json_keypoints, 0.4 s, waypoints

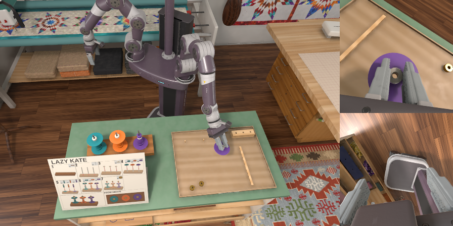R 204 -417 1031, 0 -1 -100, -93 -38 0, 94. L 368 580 995, 33 62 -71, 89 -46 1, 22. Base. Camera 993 588 2021, -53 -28 -80, -50 87 2
{"right": {"points": [204.6, -416.9, 1150.9, 257.1, -396.0, 1030.6, 151.5, -439.0, 1031.1]}, "left": {"points": [328.8, 505.2, 1080.3, 387.2, 570.5, 995.5, 349.4, 589.9, 995.1]}, "base": [0.0, 0.0, 0.000]}

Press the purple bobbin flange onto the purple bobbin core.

{"right": {"points": [204.4, -417.1, 1150.9, 257.1, -396.0, 1030.8, 151.5, -439.0, 1031.0]}, "left": {"points": [374.1, 387.2, 1117.6, 440.7, 440.2, 1032.4, 426.3, 454.1, 1032.1]}, "base": [0.1, 0.2, 0.000]}
